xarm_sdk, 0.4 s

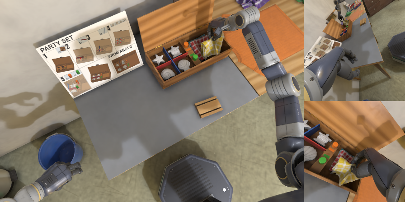R 698 -369 142, -11 0 -99, 99 1 -11, 0, tips 16 41 122, 23 57 124, 6 56 123, -10 43 56, -22 42 51. L 416 465 173, 5 -13 -99, -30 94 -13, 29, tips 14 -25 124, 24 -69 125, 7 -69 125, -10 -40 66, -21 -39 59. Base. Camera 303 173 946, 29 -14 -95, -47 -88 -1
right.set_servo_cartesian([698.1, -369.3, 141.6, -173.9, 0.0, 90.6])
right.set_gripper_position(0)
right.move_thumb(15.5, 41.2, 121.7)
right.move_index(22.6, 56.6, 123.6)
right.move_middle(6.3, 55.5, 123.0)
right.move_ring(-10.0, 43.0, 55.9)
right.move_little(-21.8, 41.7, 51.0)
left.set_servo_cartesian([415.7, 464.5, 173.5, -172.3, 0.4, -162.1])
left.set_gripper_position(257)
left.move_thumb(14.4, -25.1, 123.9)
left.move_index(23.6, -69.3, 125.2)
left.move_middle(6.7, -68.9, 124.9)
left.move_ring(-9.9, -40.0, 66.2)
left.move_little(-21.3, -38.8, 59.3)
base.move(0.0, 0.0, 0.0)

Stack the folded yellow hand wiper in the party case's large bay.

right.set_servo_cartesian([724.2, -369.3, 122.9, -179.0, 0.3, 90.6])
right.move_thumb(16.5, 46.1, 119.7)
right.move_index(22.2, 54.0, 122.7)
right.move_middle(6.2, 54.0, 122.2)
right.move_ring(-10.1, 43.3, 55.8)
right.move_little(-21.4, 41.5, 51.4)
left.set_servo_cartesian([415.6, 464.6, 173.5, -172.3, 0.4, -162.1])
left.set_gripper_position(258)
left.move_thumb(14.5, -24.9, 124.0)
left.move_index(23.6, -69.4, 125.1)
left.move_middle(6.7, -68.1, 124.9)
left.move_ring(-9.9, -40.0, 66.4)
left.move_little(-21.1, -38.8, 59.3)
base.move(0.0, 0.2, 0.0)
